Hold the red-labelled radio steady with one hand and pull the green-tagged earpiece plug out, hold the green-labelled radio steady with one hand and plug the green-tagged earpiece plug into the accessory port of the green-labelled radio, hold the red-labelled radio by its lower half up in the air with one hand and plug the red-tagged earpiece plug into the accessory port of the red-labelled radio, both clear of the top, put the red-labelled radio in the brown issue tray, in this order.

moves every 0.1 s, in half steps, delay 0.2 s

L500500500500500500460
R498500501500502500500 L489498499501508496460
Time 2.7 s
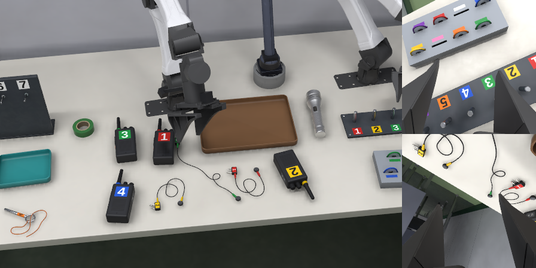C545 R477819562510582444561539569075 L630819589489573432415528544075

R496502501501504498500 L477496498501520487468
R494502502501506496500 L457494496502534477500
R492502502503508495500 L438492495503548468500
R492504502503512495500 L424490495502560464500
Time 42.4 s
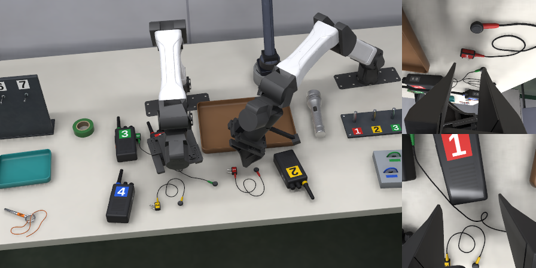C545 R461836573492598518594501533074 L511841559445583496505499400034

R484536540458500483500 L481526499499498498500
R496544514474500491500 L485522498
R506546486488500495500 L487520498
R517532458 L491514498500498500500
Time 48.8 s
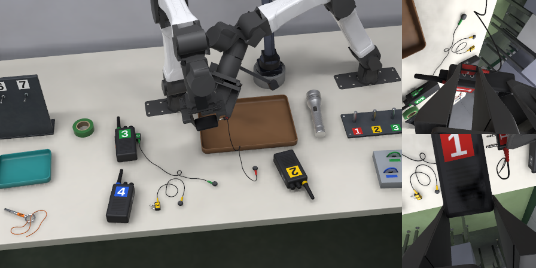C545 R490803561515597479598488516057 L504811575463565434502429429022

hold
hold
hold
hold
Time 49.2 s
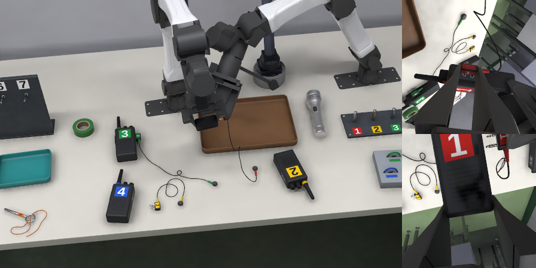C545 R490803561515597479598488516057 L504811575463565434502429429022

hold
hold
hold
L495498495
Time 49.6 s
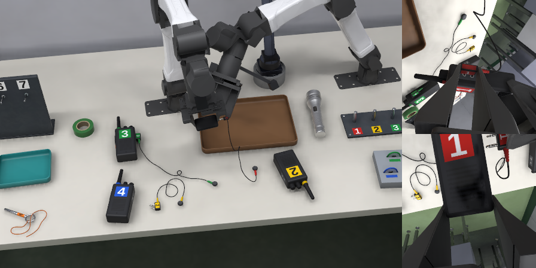C545 R490803561515597479598488516057 L504811575463565434502429429022

L494498493
L494496493
hold
L497498497500500500500
hold
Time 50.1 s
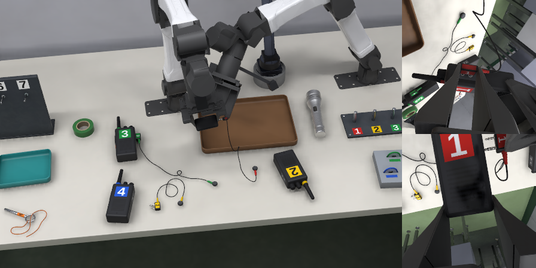C545 R490803561515597479598488516057 L503811574462564434503429430022

hold
L499502498
L498502499
L495504497
L491502496
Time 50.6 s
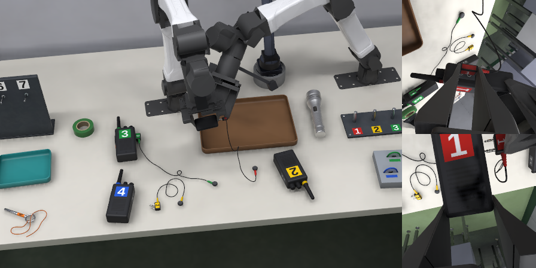C545 R490803561515597479598488516057 L503811574462564434503429430022

R511494503500502494500 L487502498501502502500
R521492507503502489500 L483502499
R523492506 L484500501
L487502499501502504500
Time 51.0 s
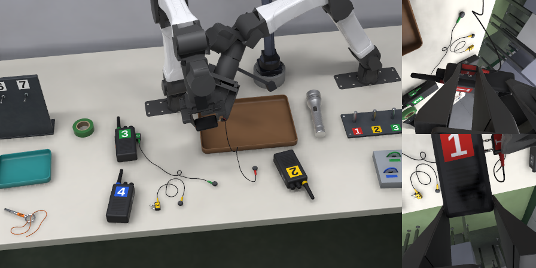C545 R490803560515597479598489516057 L502811574462565434502429430022

R520496511505502488500
R520496511 L488504501502504506500
hold
hold
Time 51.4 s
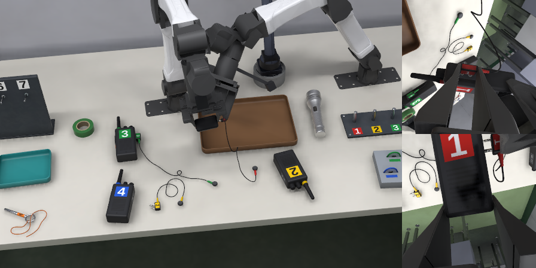C545 R490803560515596478598489516057 L502811573463564433503429430022

R540488516508504477500 L459502510503508510500
R562482520512506463500 L434502517505512517500
R587474527517508449500 L415500528509514531500
R612464535523510435500 L405500537512516542500
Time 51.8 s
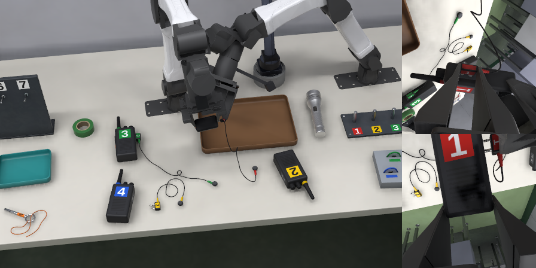C545 R490802560515596478598488516057 L499811574463564432503428431022

R627458537525512426500 L395496540515534537500
R636452538527514420500 L388490536516548529500
R633450535 L388492538517540539500
R631452536526514422500 L387496540517526553500
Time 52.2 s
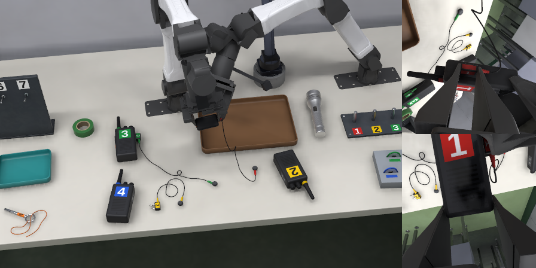C545 R491802561517596480598486516058 L498811575463565433502429430022

L386494539516530549500
R621454532525512426500 L393492533514540535500
R587470521516510448500 L423494516510530522500
R544488510506506471500 L459500501504514513500
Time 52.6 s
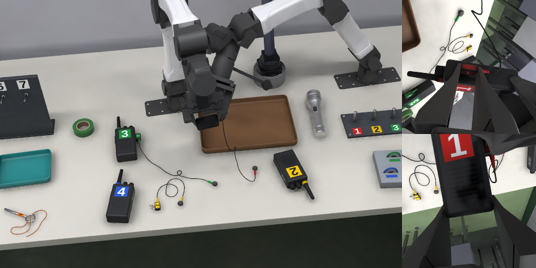C545 R491802561517597480598486516058 L499811575464564433503428430022

R502498501501502496500 L493502490499504504500
R472500496498500513500 L517500481496496495500
R482498501498500509500 L511500488499498496500
R504498507501500498500 L496502501502502499500
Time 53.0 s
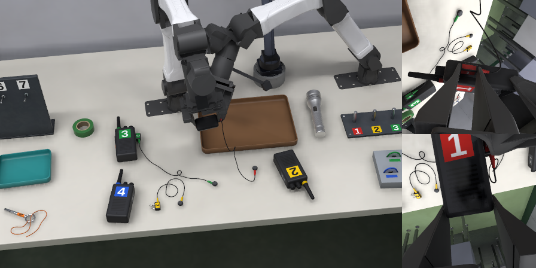C545 R489802560514597478598489515057 L500811573465563431503427432022

R509498508503500495500 L492504502502504499500
hold
hold
hold
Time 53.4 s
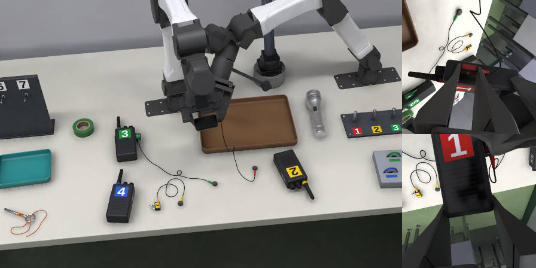C545 R490802560514597478598489515057 L499811573465564431503427431022

L509494510500502500512
L522484519
L532472524
R506500507503502497500 L535466529501500502500
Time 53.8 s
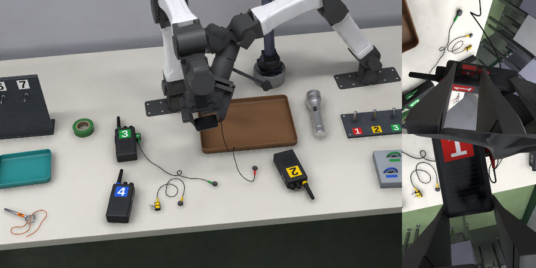C545 R490802560514597478598489515057 L501810574465564431503427431034

R509508516509510493500 L551460540503498503500
R513518530517520487500 L571460544510494506500
R517532545526532482500 L596476529524486510500
R520542557532542481500 L615498511537480514500
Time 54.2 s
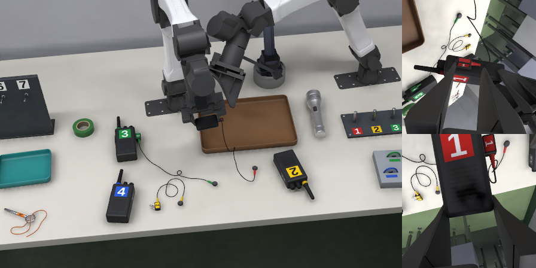C545 R491805563517597483599484507057 L512802581464565433506430429034

R522548564538550481500 L629514499547476518500
R526548563540554480500 L625520494547474520500
R526548563543554482500 L619520493546472516500
R527548565544554486500 L609518494541474513500
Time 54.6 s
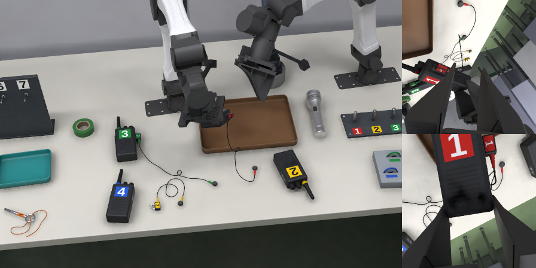C545 R494813573523597498594477476057 L532804580465576446522451416034

R527548567546552487500 L586514496534478511500
R527546565547552489500 L560508500525484507500
R525548568550552492500 L535504500
R525552566548550495500
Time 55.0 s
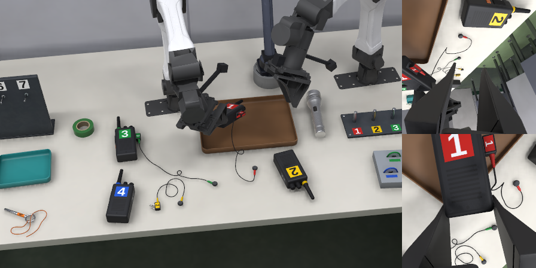C545 R497823584531594515579483441057 L548806579466585459538472412034

R520558557540540495500
R517562545532530495500
R512554528519518495500
R510542514511510495500
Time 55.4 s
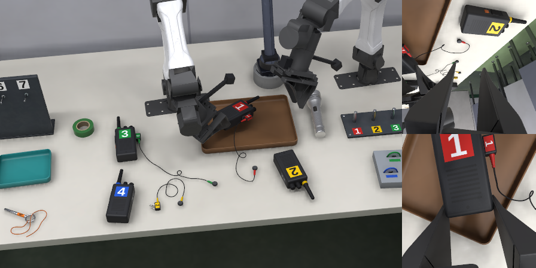C545 R500837595538588529560501420057 L550806578466585460539474412034

R508530506
R508522506
R509516504
R506518500503504495500
